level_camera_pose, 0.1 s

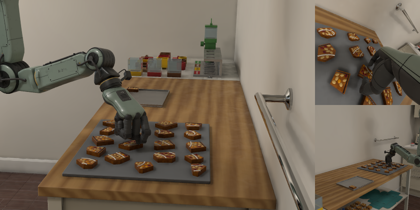R -70 487 1363, 0 100 0, 67 0 -74, 27, tips 22 24 129, 22 88 130, 8 53 89, -13 48 79. Base. Camera 513, 0 26 96, 100 -1 0
R482622591500600500567500426027t500500500i500500500m500500500r500500500 B500500500

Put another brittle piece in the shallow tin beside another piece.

R482623591500600500567500426028t500500499r499500501
